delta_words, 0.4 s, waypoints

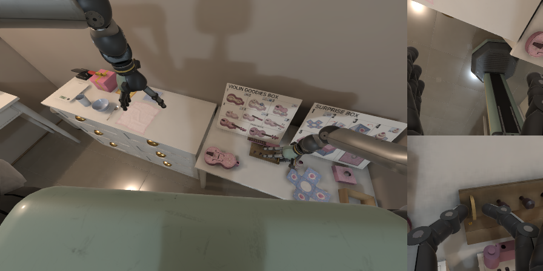R 446 764 291, -16 99 6, -93 -17 33, 15, tips 0 -17 145, 23 96 135, 0 16 147, -23 100 131. L -238 403 386, 0 100 0, 100 0 -6, 126, tips 0 76 145, 23 -74 147, 0 -74 147, -23 -74 147. Base. Camera 797, 0 86 51, 100 0 0

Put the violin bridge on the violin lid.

R right 1 up 1 close 12t500506500i500507494m500492500r500503497 L right 0 B500500500
